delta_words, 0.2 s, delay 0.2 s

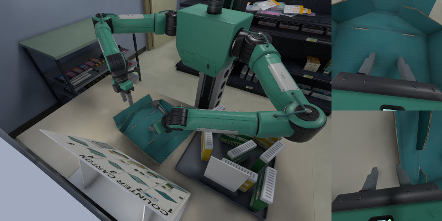R -200 558 618, 9 99 -10, 73 -14 -67, 43. L -49 599 492, -46 75 47, 72 0 69, 54. Base. Camera 617, 0 71 70, 100 1 0

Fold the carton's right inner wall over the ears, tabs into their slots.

R left 11 down 3 away 10 tipaway 1 tipleft 1 open 1 L left 1 down 7 away 2 tipaway 0 B500500500
